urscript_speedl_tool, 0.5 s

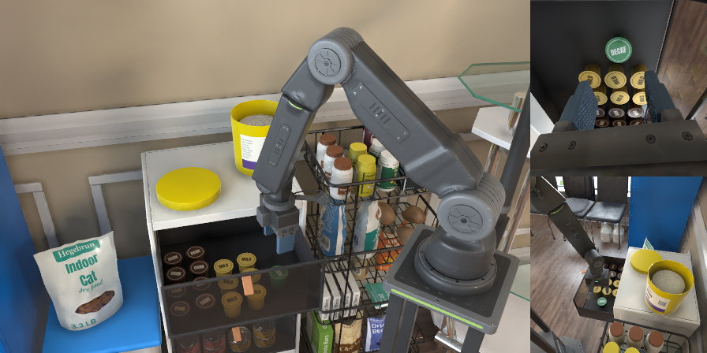R 30 782 905, 0 100 1, 41 0 -91, 59. Camera 1553, 0 56 83, 100 0 0

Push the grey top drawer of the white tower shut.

speedl(in_tool([-0.135, 0.098, -0.108, 0.00, 0.00, -1.07]), a=5)
rq_move(96)
